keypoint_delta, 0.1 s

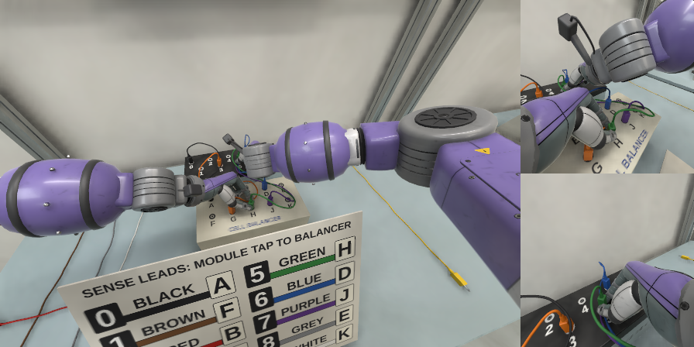R -66 401 456, -55 76 33, 51 0 86, 0, tips 19 36 124, 16 57 126, 6 45 63, -10 43 56. L -31 390 270, 63 76 -16, -27 2 -96, 0, tips 18 -37 124, 16 -58 127, 6 -45 63, -10 -43 56. Base. Head 0 46. Camera 513, 0 72 70, 100 0 0

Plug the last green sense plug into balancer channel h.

R499502500503501502498501495t500527489i506471486m500500500r500500500 L500512500496501494498502502t500473488i506532485r500500500 B500500500
